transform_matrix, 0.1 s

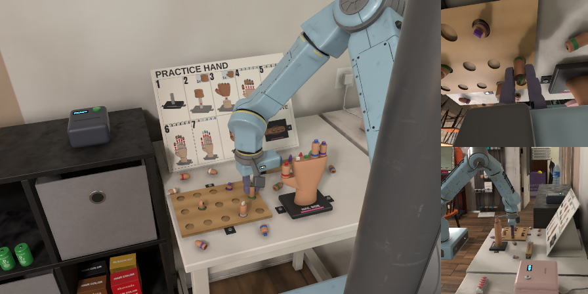R 480 96 42, 0 -1 -100, 10 -99 1, 15. Base. Camera -216 359 608, 83 -23 -51, -28 -96 -3
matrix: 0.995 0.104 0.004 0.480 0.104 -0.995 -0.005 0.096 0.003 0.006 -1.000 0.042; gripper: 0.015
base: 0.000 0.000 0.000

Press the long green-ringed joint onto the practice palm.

matrix: 0.997 0.074 0.004 0.480 0.074 -0.997 -0.006 0.094 0.003 0.006 -1.000 0.062; gripper: 0.010
